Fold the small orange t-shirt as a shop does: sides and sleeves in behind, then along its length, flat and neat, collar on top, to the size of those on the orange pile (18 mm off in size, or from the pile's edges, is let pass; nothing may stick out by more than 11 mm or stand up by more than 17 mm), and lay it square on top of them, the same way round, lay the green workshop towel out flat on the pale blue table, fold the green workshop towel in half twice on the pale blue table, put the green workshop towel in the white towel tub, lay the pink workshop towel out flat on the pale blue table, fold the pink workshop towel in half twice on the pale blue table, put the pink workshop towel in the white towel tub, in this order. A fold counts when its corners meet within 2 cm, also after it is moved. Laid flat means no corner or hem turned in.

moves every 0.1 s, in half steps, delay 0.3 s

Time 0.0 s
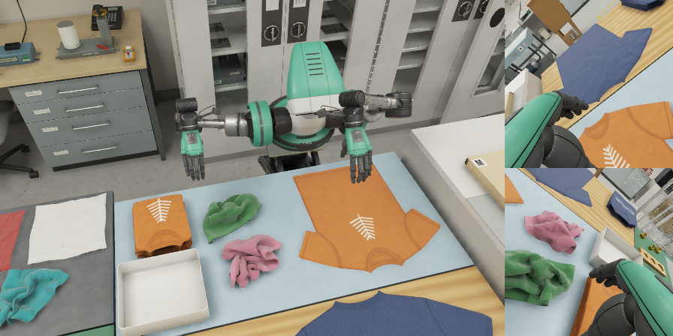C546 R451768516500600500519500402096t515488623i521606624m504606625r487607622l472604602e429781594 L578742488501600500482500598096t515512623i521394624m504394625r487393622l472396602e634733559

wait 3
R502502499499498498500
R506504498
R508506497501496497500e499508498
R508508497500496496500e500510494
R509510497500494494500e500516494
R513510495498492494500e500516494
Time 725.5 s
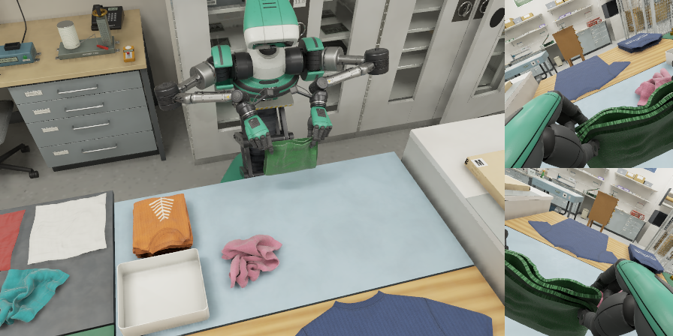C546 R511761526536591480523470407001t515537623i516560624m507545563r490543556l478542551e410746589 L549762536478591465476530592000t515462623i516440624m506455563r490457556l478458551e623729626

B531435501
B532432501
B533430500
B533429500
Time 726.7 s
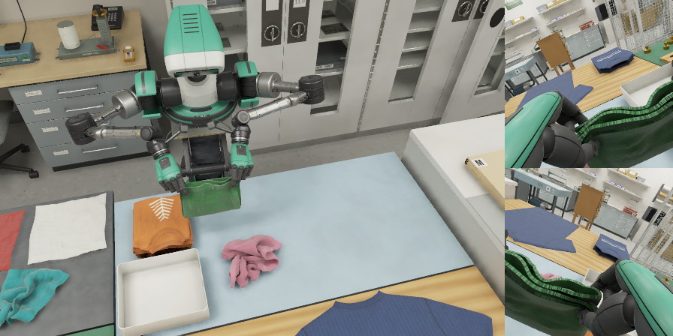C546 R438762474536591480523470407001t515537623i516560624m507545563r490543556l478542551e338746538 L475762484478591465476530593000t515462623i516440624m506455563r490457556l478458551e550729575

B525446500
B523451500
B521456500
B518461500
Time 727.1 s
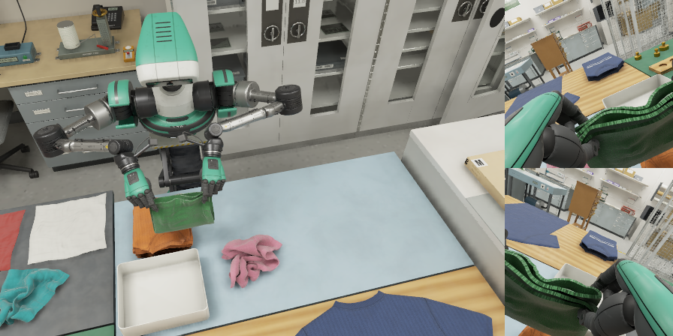C546 R417762459536591480524470407001t515537623i516560624m507545563r490543556l478542551e316746523 L454762469478591465476530592000t515462623i516440624m506455563r490457556l478458551e529729560

B515467500
B512474500
B509481500
B506487500
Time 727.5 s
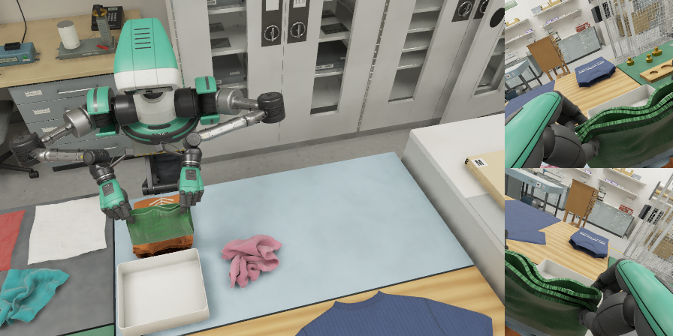C546 R402762449536591480524471407001t515537623i516560624m507545563r490543556l478542551e302746513 L439762459478591465476530592000t515462623i516440624m506455563r490457556l478458551e515729549

hold
hold
hold
hold
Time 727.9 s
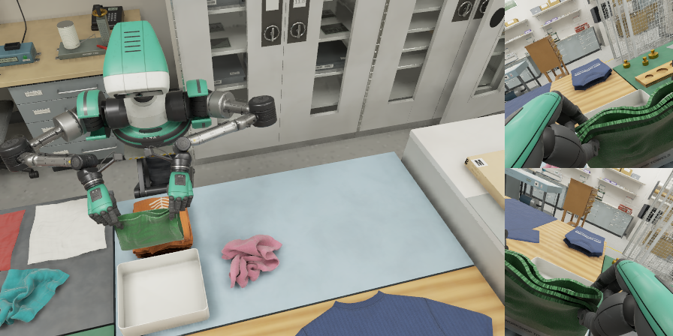C546 R397762445536591480524470407001t515537623i516560624m507545563r490543556l478542551e297746509 L434762455478591465476530592000t515462623i516440624m506455563r490457556l478458551e509729546

Lt502488496
hold
hold
hold
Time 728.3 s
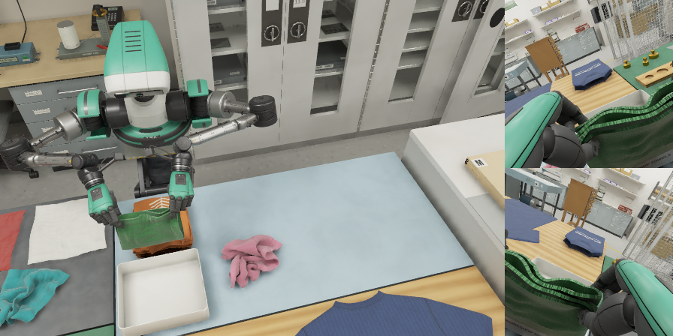C546 R398762446536591480524470408001t515537623i516560624m507545563r490543556l478542551e297746509 L435762456478591465476530592000t515462623i516440624m506455563r490457556l478458551e509729546

hold
hold
hold
hold
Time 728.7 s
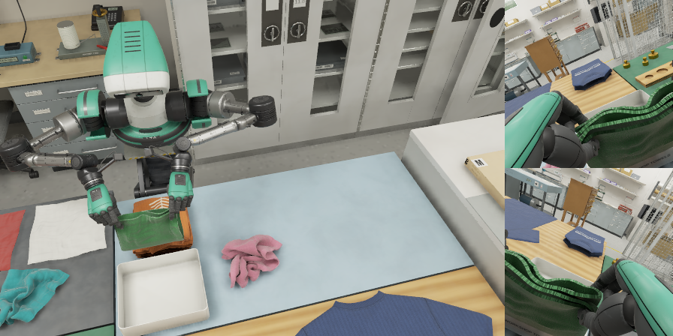C546 R398762446536591480524470407001t515537623i516560624m507545563r490543556l478542551e297746509 L435762456478591465476530592000t515462623i516440625m506455563r490457556l478458551e509729546

hold
hold
hold
hold
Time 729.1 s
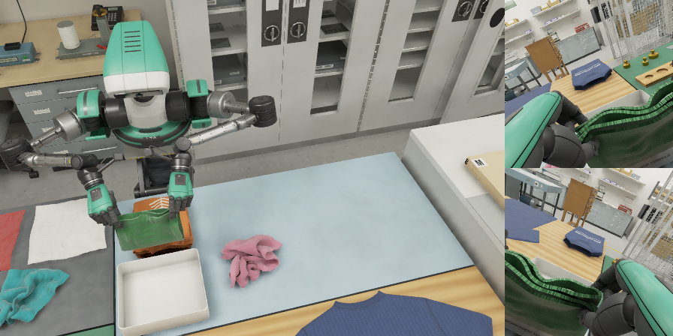C546 R398762446536591480524470407001t515537623i516560624m507545563r490543556l478542551e297746509 L435762455478591465476530592000t515462623i516440625m506455563r490457556l478458551e509729546

hold
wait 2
R504500492 L503500490
R506500481498500501500 L506500481497500499500
R509500467497500499500 L509500467
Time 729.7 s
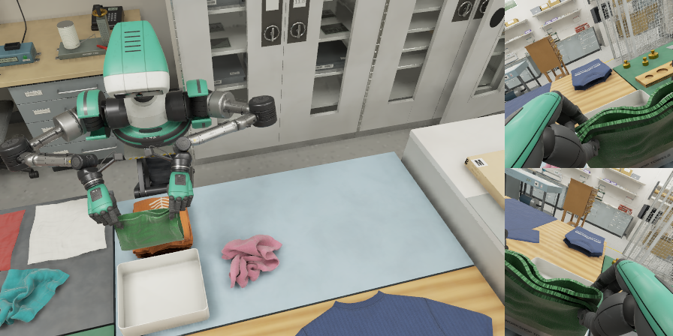C546 R398762446536591480524470407001t515537623i516560624m507545563r490543556l478542551e297746509 L435762456478591465476530592000t515462623i516440625m506455563r490457556l478458551e509729546

R510500458496500500500 L512500457496500500500
R512502451495502498500 L515500450496500500500
R515502448493502498500 L516502445493500498500
R514504446 L516504445493500498500e487502481
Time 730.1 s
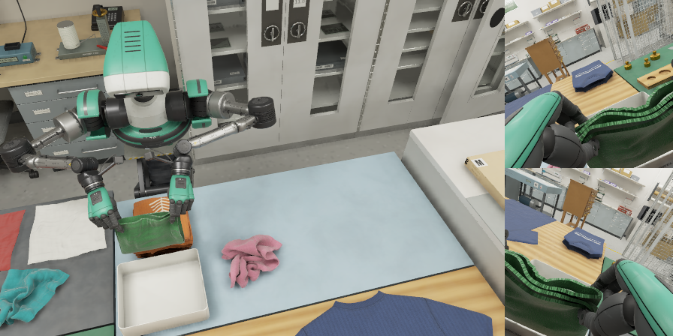C546 R399762440536591479524469408001t515537623i516560624m507545563r490543556l478542551e300747507 L436762450479591464476531592000t515462623i516440625m506455563r490457556l478458551e508730544

R513504444493500498500 L516504445493500498500
R514506446493500498500 L514504446495502498500
R515506448493500498500 L514506446495500498500
R514504446493502498500e529498485 L514506446493500498500
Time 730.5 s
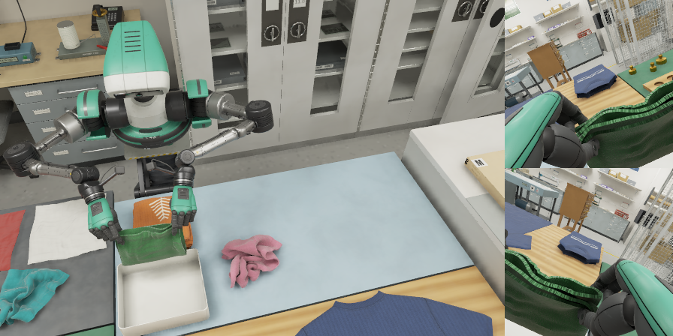C546 R402763429537590475523466409001t516537623i516560624m507545563r490543556l478542551e305748503 L439762438479589460477535591000t515462623i516440625m506455563r490457556l478458551e506731540

R512506446493502498500 L514508446493500498500
R514508446493500498500 L516510445493500498500
R514516446493500498500 L514514446490500497500e478508476
R513520444491500499500 L515520443490500497500
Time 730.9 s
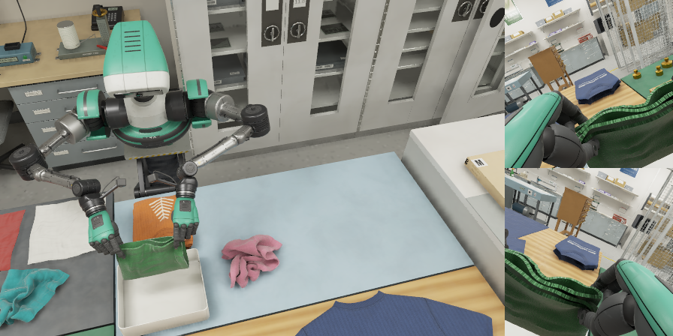C546 R405764418537588471522461410001t516537623i516560624m507545563r490543556l478542551e311748500 L442764427480588457478538590000t515462623i516440625m506455563r490457556l478458551e502733535

R513526444491500499500 L513524444490500497500
R512528446491500499500 L515530448492500496500
R511534453491500499500 L513534455492500496500t501488496
R510536464491498499500 L510536464493500498500
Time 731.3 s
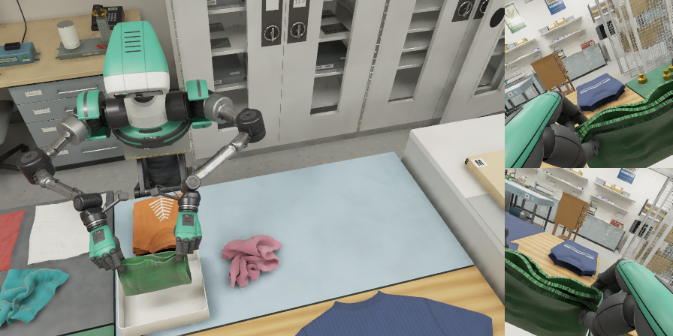C546 R408768406538587467523457413001t516537623i516560624m507545563r490543556l478542551e318751497 L445768415482586453479543588000t515461623i516440625m506455563r490457556l478458551e498735531

R507540472492498501500e519514495 L507538472495500498500
R504542477494498502500e518512498 L505544479497500497500i502515495
R504548482497498503500e520514497 L504550482499500496500i503515495
R505552485499496503500e518518498 L503552486
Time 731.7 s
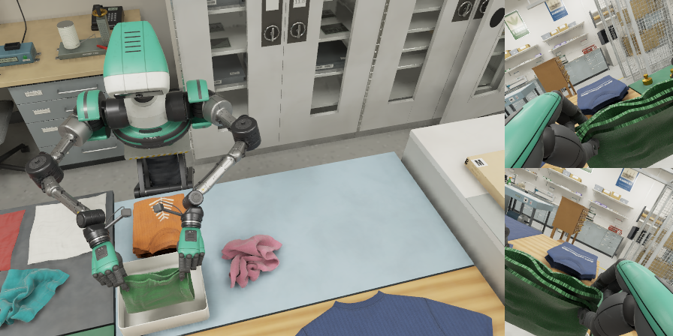C546 R410775398538585463524453415000t516537623i516561625m507545563r490543556l478542551e324754495 L447775407483585450480547586000t515461623i516439625m506455563r490457556l478458551e494741527

R505550490499496503500 L503552490499500498500
R502542493499498503500 L500542494499500498500i502516494
R499528498499500503500 L501528497
R498514501 L500516500499500498500
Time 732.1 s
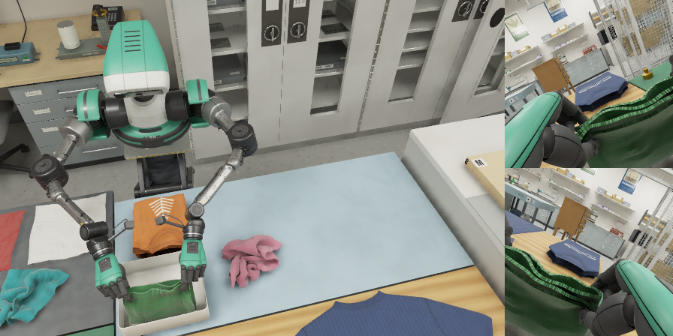C546 R411786395537585463527452416000t516537623i516561625m507545563r490543556l478542551e328757495 L448786404484585449481548586000t516461623i517439625m506455563r490457556l478458551e491746524

R501504502 L501504502
hold
hold
hold
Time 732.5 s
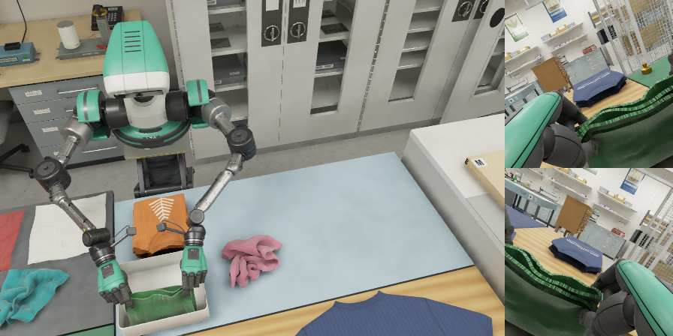C546 R411790394536585463527452416000t516537623i516561625m507545563r490543556l478542551e328759495 L448790403485585449482548586000t516461623i516440625m506455563r490457556l478458551e491748524

hold
hold
hold
R498496501 L500496500
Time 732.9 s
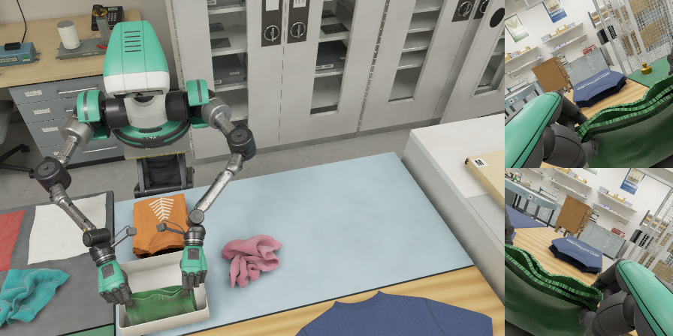C546 R411790394536586463527452416000t516537623i516561625m507545563r490543556l478542551e328759495 L448790404485585449482548586000t515461623i516440625m506455563r490457556l478458551e491748524

hold
hold
hold
hold
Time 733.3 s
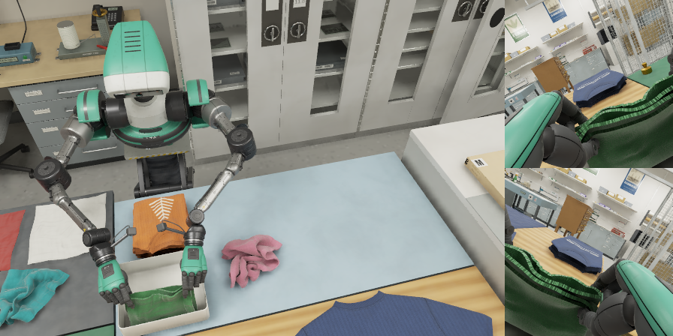C546 R411789394536585463527452416000t516537623i516561625m507545563r490543556l478542551e328759495 L448790403485585449482548586000t516461623i516440625m506455563r490457556l478458551e491748524

hold
R500502504499498503500 L498502505502500499500
R500506506499496503500 L496506508501500497500
R500510511498494505500 L495510510502500495500
R499512513498492507500 L494514513502500495500e500494500
R497514516499492509500 L493516515504502494500
R496514518499492509500 L491518516504502494500
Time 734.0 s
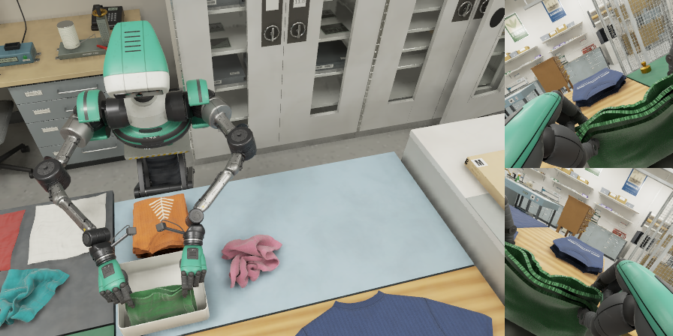C546 R411791395536586463530452417000t516537623i516561625m507545563r490543556l478542551e328759495 L447791405487586450482548586000t516461623i516440625m506455563r490457556l478458551e491748524

R497514520500492511500 L492518518504502494500
R497514520500490511500 L492518518504500494500
R497514520500490511500 L492516520506500493500
R495514521499492509500 L492516520506502493500
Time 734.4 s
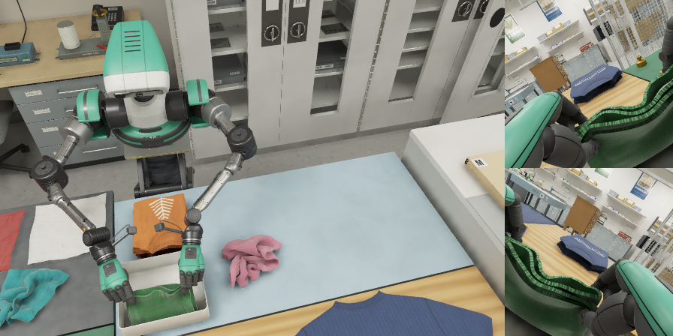C546 R410794399532588465538454420001t517537623i516561624m507545563r490543556l478542551e325759496 L446795408489587452485546588000t516461623i516440625m506455563r490457556l478458551e491748524

R498512522499492509500 L493514522505502496500
R496514523500492511500 L493516522505502496500
R496514523500492511500 L491516522506502493500
R497516520500492511500 L492516520506502493500
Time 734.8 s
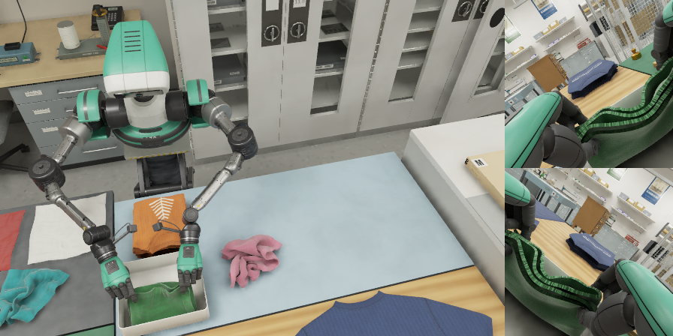C546 R409797403528590466545456422001t517537623i516561624m507545563r490543556l478542551e322759496 L445798412493589456488543589000t516461623i516440625m506455563r490457556l478458551e492748525

R497516520501494508500 L492516520505500496500
R497516520501496508500 L494518519506500498500
R495516521502496506500e488494502 L494518519506500498500
R497518520502496506500 L494518519506502498500
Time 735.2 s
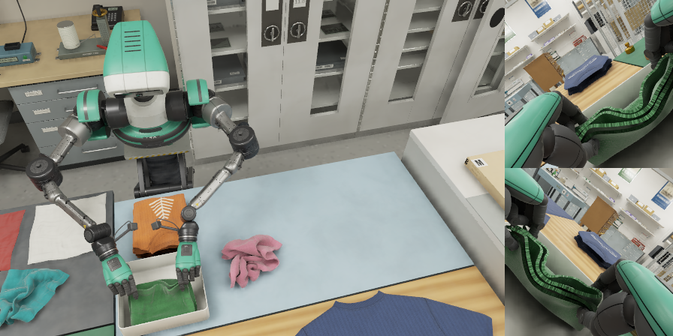C546 R408800407523591467552459425001t517537623i516560624m507545563r490543556l478542551e320759497 L443802416495591459490540591000t516461623i516440625m506455563r490457556l478458551e493748525

R496518518502496506500 L494520517506502498500e500496500
R496518518503496508500 L494520517506502498500
R495518517505496507500 L494518517508500497500
R497520516505498507500 L495520517508500499500
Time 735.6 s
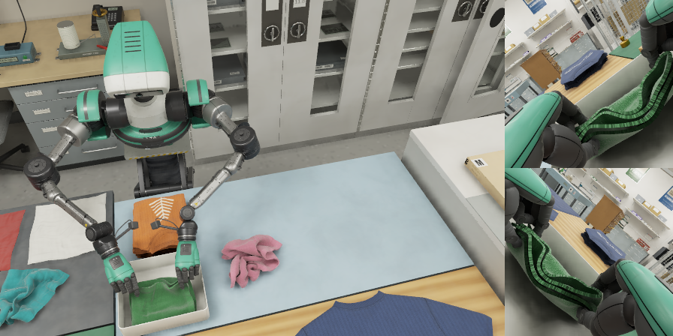C546 R407804411520593468556462426001t518537623i516560624m507545563r490543556l478542551e318758497 L442806420496593463491537592000t516462623i516440625m506455563r490457556l478458551e494748526

R499520513504498505500 L496518512509500501500
R498518511506500504500 L497518510507500502500
R496514508506500504500 L498514507506500500500
R500510506 L498512507
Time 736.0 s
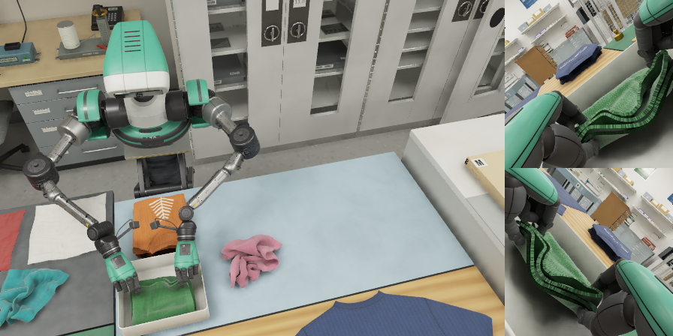C546 R407808414517594471558467426001t518537623i516560624m507545563r490543556l478542551e318759498 L441810423497594467491532594000t516462623i516440625m506455563r490457556l478458551e493749526

R500506504 Lt501487495
hold
hold
hold
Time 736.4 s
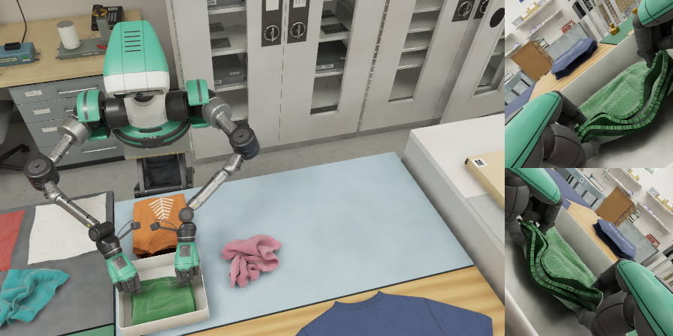C546 R406810416515595474559470425001t518537623i516560624m507545563r490543556l478542551e318759498 L441812424497595470492530595000t516462623i516440625m506455563r490457556l478458551e493749525

R500498500503500501500
R501498502 L501500502503500501500
R503498501503500501500 L501500502504500500500
R501500502503500503500 L501498502504500500500
R501498502505500502500 L499498503504500500500t501491497i502511497m500500502r500501502l500501501
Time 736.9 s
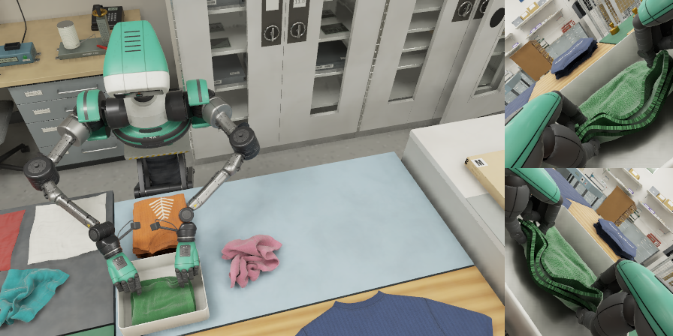C546 R406810416515596475559471425001t518537623i516560624m507545563r490543556l478542551e318759498 L441812424497595470491529595000t516462623i516440625m506455563r490457556l478458551e493749526

R500498504505500502500l499500500 L499498503504500500500t500501500i501502500m500501504r500502505l501502505
R501498504505500502500t499509497i502490497m500500502r500499502l500499501 L499498503504500500500t499507501i499497501m500501509r500504507l500501506
R501498504505500502500t498499500i500499500m499499507r500499504l501497503 L499498503506500500500t499506501i499497501m500501506r500502507l501502507
R501498502505500502500t497492501i499506501m500497508r500497507l501498507 L499498503507500502500t499508500i499494500
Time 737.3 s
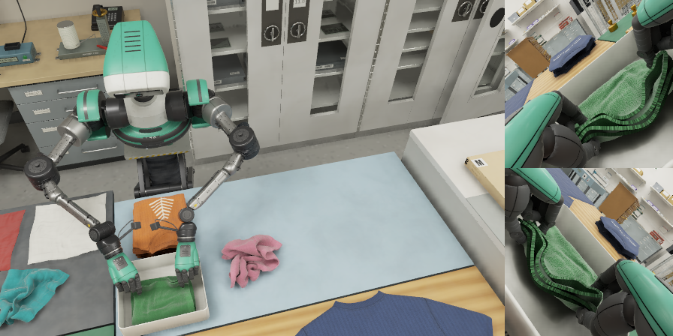C546 R406811416513596477559474424001t518537623i516560624m507545563r490543556l478542551e319758497 L441812425496596474491526596001t516464624i516440625m506456565r490458558l478459552e493748525

R499498503505500502500i499505501m500499508r500498507 L499498503t499504500i499497499m500500502r500500502
R499496503506500504500t498490501i500508501l500500504 L499498503505500502500t500506500i500493499m500500502r500500501l500500501
R500496504506500504500t499495500i500503500m499501503 L500498504506500500500t500501500i500498500m500500502
R500496504505500502500t500494500i500505500r500500502l500500501 L500496504506500500500t500505500i500495500m500500502
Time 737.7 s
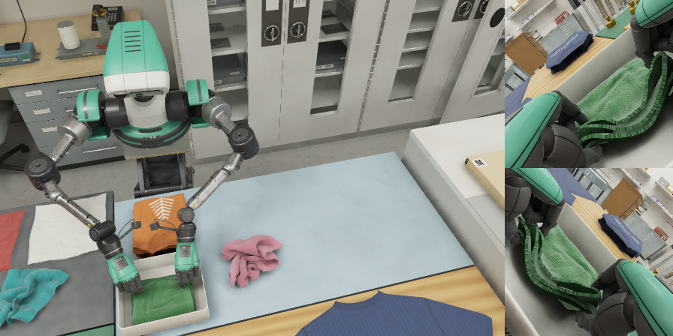C546 R406810417512597481560478423009t516530624i515565625m507542571r490540563l478539557e320757497 L441812425496597477491522597012t515473624i515435625m507457571r490460565l479461559e492748525

R498498505505500502500t500499500i500501500m500500501 L500498504504500500500t500503500
R497496503505500502500t501495500i500505500 L500496504504500500500t500506500i500494500
R497496503504498505500t500499500i500502500 L500496504506500500500t501502500i500498500
R499494503504500505500t500494500i500506500 L500494504507500502500t501506500i500495500
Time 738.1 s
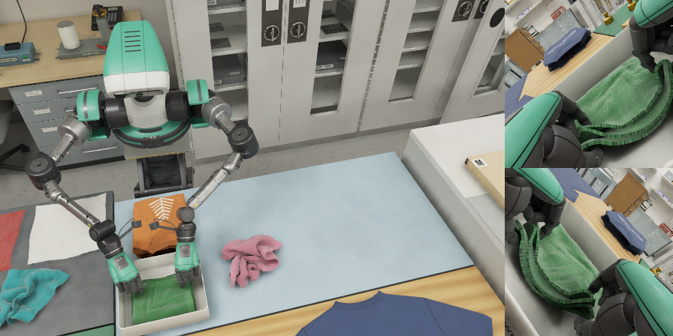C546 R406810418510598484560482422019t515523624i515570626m506543574r490540566l478539559e320757497 L441812426496598481491518598019t515477624i515429625m507457574r490460566l479461560e492747525

R497494503506500504500t500498500i500502500 L499494503507500502500t500503500i500498500
R499494503506500504500t500494500i500506500 L501492502507500502500t500506500i500494500
R499492503506500504500t500498500i500501500 L498492501506500500500t500502500i500498500
R501490502506500504500t500494500i500506500 L498490501506500500500t500506500i500494500e492486496
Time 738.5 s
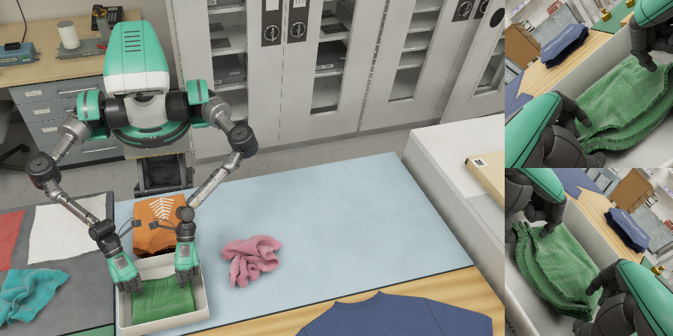C546 R405809418507599488561486422026t515518625i515575626m506543574r490540566l478539559e321755496 L441811427495599485491514599027t515482624i515424625m507457574r490460566l479461560e492746525

R500488500506500504500t500498500i500501500 L500488500506500500500t500502500i500498500
R500488500t500494500i500505500 L503488501506500500500t500505500i500495500
R500490500503500503500t500496500i500504500 L501492502504500500500
L500494500503500501500
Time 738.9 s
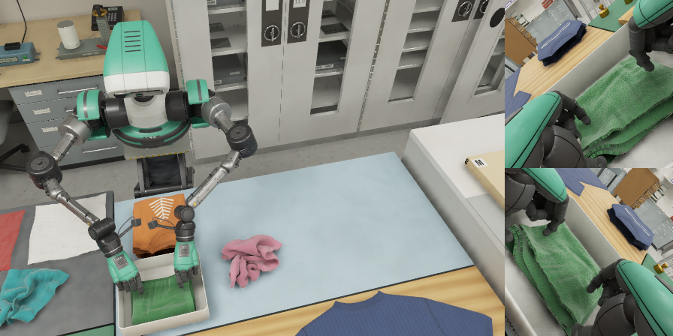C546 R405808419504600492561491421033t515514625i515580626m506543574r490540566l478539559e323754496 L440809427495599490491510599034t515487624i515419625m507457574r490460566l479461560e491744524

hold
hold
hold
R501492502499500498500 L499492503
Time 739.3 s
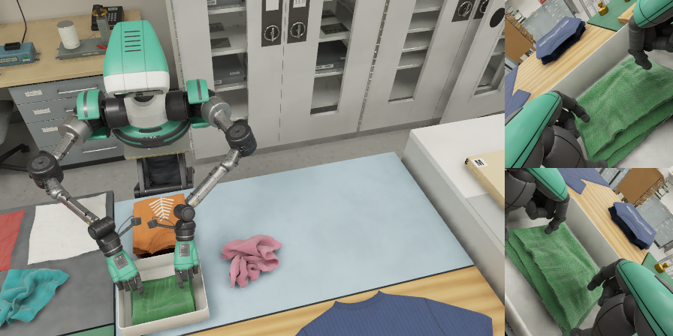C546 R405806418502600493561493421039t515510625i515584626m506543574r490540566l478539559e324753495 L441808427494600492491507599039t515490624i515416625m507457574r490460566l479461560e490744524

R501484502t501501500 L499484503498500501500t500499500i500501500
R501472504500502496500i500499500 L499470503496500501500
R500466504500502494500 L501464502496500501500
R499460503499502492500e484484504 L501458502494500502500
R496456501498504490500t500498500i500501500e482482504 L501454502493500505500t500501500i500499500
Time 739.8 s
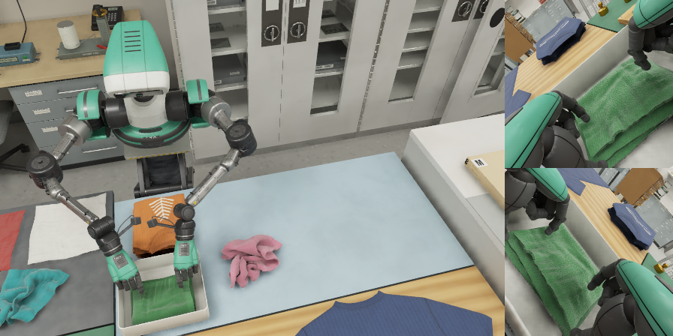C546 R405805419503600493561492421038t515510625i515584626m506543574r490540566l478539559e323753496 L440807428494599492491508599038t515490624i515416625m507457574r490460566l479461560e491743524

R493456498496506484500 L505452502488498507500
R489456498495508481500i500502500 L511452502484498510500t500502500i500498500
R482464496494508479500 L515458505483498511500t500502500e531492525
R480466492495508481500t500498500i500502500 L516462503484498510500t500502500i500498500e525488523
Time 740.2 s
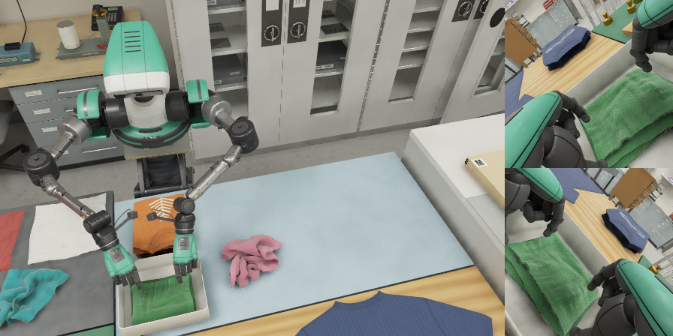C546 R405797419509599492558488420038t516510625i515583626m506543574r490540566l478539559e320750496 L440798428492599487491512599038t515490624i515416625m507457574r490460566l479461560e494740527

R482476492496506484500 L515472501488498509500e519494516
R489482493498504490500 L511480500491498505500
hold
R497496499499500498500 L503494501
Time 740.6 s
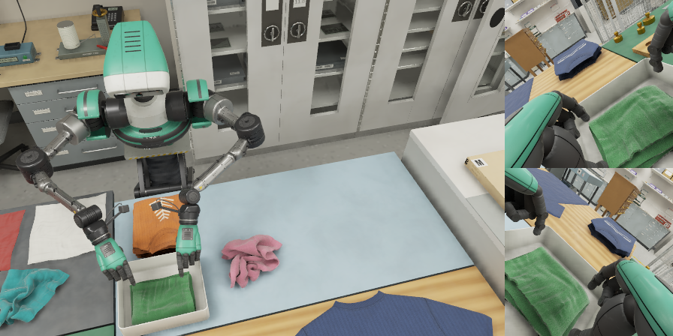C546 R402789418522597488551477417041t516508625i515586626m506543574r490540566l478539559e313750499 L443790428486596476488522597041t515492624i515414625m507457574r490460566l479461560e499738531

hold
hold
hold
hold
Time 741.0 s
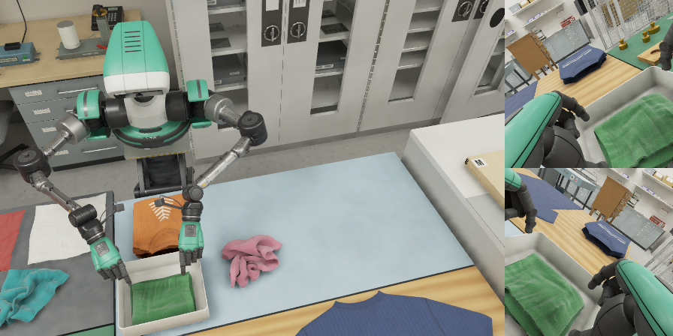C546 R401788417526596487550475417042t516508625i515586626m506543574r490540566l478539559e312751499 L444788428484595473487525596042t515492624i515414625m507457574r490460566l479461560e500738532

hold
hold
R500500500
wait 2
R508502504500498500500t500502500i500499500l501500500 L497502499t500498500i500504500
R515506507498494501500t500507500i500494500m500500498r500501498l501500499 L494508500502500499500t500493500i500508500m500500498r500499499l500500498
R528512511498488501500t500503500i500497500m500501500r500501500l501500500 L489514500505500496500t500499500i500501500m499500500r500500501l501500500
R533516514499486503500t500504500i500496500m499500500r500500499 L489518500507500495500t500494500i500505500m499500500r500499500l501500500
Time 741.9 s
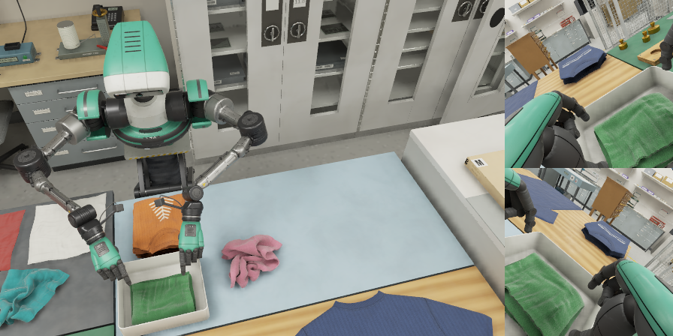C546 R401788417526596487550475417042t516508625i515586626m506543574r490540566l478539559e313751499 L444788428484595473487525596041t515492624i515414625m507457574r490460566l479461560e500739532

R535520515499484503500t499500500m500500501r500500501l500500501 L487522499509500495500t500499500i500502500m500500501r500500501l500500501
R535522515499482503500t500502500i500497500 L487526500509500495500t500497500i500505500
R532526512499480503500t500508499i500491499m500500498r500500498l500500499 L487528500508500493500t500496500i500504500
R525528510499480503500t500503500i500496500m500500501r499500500l500499500 L490530502508498493500i500505500
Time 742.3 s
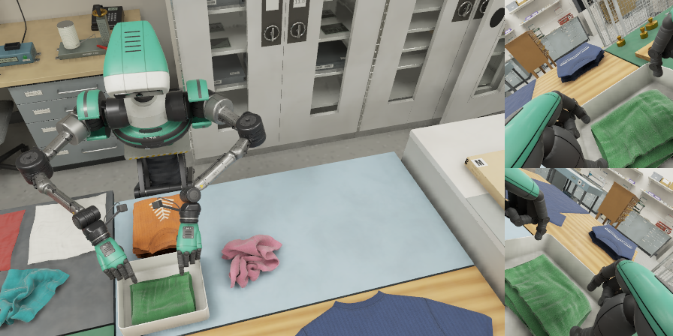C546 R407791419525596488557475421035t515513625i515581626m506544574r490540566l479539559e316752498 L442791427486596477487522597033t515487624i515420625m506457574r490460566l479461559e498739530

R518530508497480503500t500499500i500499500m500500501 L492530501510498492500t500496500i500505500
R510532505497482503500t500504500i500495500m500500501r500500501l501500500e512512498 L494530502509500495500t500496500i500505500
R505534502499488503500t500502500i500499500l500501500 L496532501509500497500t500496500
R503534501t500505499i500496499 L499536503508500499500t500496500i500503500
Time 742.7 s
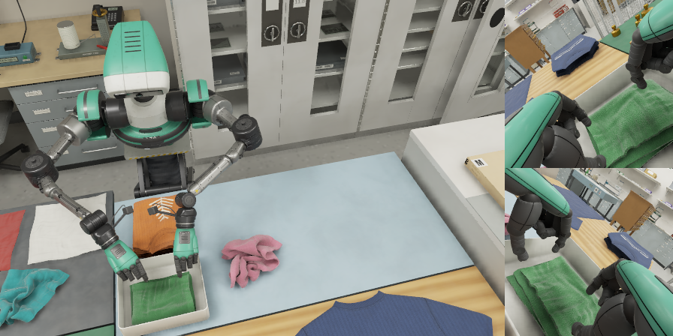C546 R413796421525596491567476430027t515517624i515575625m506543574r490540565l479539559e319756497 L440797428491598482488516598026t515483624i515426625m506457574r490460566l478461560e494740527

R501536502t500499500i500503500 L499536503509500501500t500498500i500501500
R499534498t500499500 L499532503507500502500t500495499i500505499r500500499l501500499e491506493
R500528500 L498524501507500502500t500498500i500502500r499500500l501500500
R500520500 L500516500t500496500i500503500r500500499
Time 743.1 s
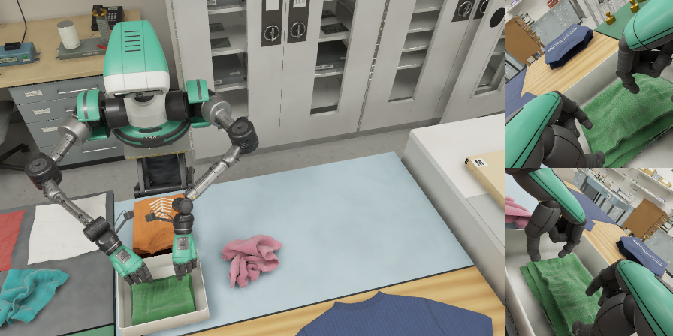C546 R414803422524597492572476435023t515520624i515572625m506543574r490540566l479539559e321758497 L440804428493599489488510599020t515478625i515430625m506457574r490460566l478461560e492743525

R501510502 L501510502t501491498i501508498m500500498r500500498l500500498
Lt500498500i500502500m500499500r501500500l500499500
Lt499503501i499497501m500500501r500500501l500500501
hold
